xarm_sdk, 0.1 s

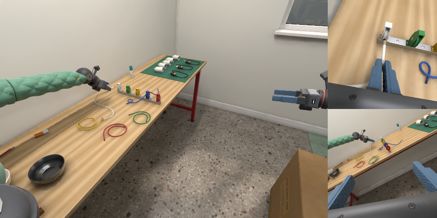R 860 -89 1065, 10 97 -20, 96 -15 -24, 110. L 830 819 881, 70 -1 -71, -1 -100 0, 5. Camera 141 46 1405, 72 38 -58, 46 -89 0
right.set_servo_cartesian([860.1, -88.8, 1065.5, -130.5, -71.9, 33.2])
right.set_gripper_position(850)
left.set_servo_cartesian([830.1, 819.5, 881.3, 179.8, -44.4, -0.5])
left.set_gripper_position(35)

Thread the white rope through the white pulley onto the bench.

right.set_servo_cartesian([859.8, -89.1, 1065.5, -130.4, -72.0, 33.1])
left.set_servo_cartesian([828.5, 819.0, 874.0, 179.8, -44.3, -0.2])
left.set_gripper_position(3)
